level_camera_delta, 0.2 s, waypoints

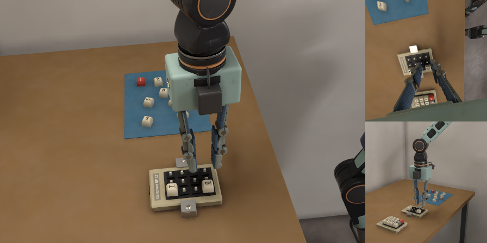R 11 518 518, 0 100 0, 98 0 18, 27. Base. Camera 590, -3 65 76, 100 4 0

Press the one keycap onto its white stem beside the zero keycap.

R476501615499454499500 B500500500
